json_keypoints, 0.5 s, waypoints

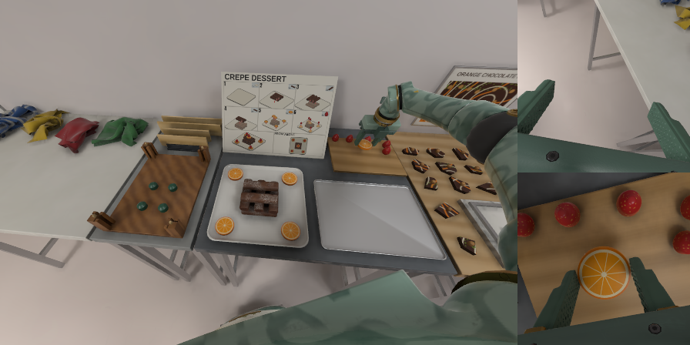R 557 -569 68, 17 -7 -98, -34 -94 1, 56. L 241 641 372, 58 50 -65, 65 -76 -1, 102. Base. Head -15 50. Camera 128 -20 549, 62 -17 -77, -26 -97 0
{"right": {"points": [536.1, -560.6, 186.2, 569.7, -533.7, 68.0, 544.1, -604.8, 68.7]}, "left": {"points": [171.2, 581.4, 449.4, 280.2, 594.4, 371.3, 201.1, 687.8, 372.4]}, "base": [0.0, 0.0, 0.000], "head": [-0.262, 0.873]}

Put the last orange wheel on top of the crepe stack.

{"right": {"points": [489.0, -377.9, 208.6, 522.3, -350.0, 90.7, 497.1, -420.1, 90.5]}, "left": {"points": [170.5, 581.8, 449.4, 279.5, 594.8, 371.3, 200.5, 688.2, 372.4]}, "base": [0.0, 0.0, 0.001]}
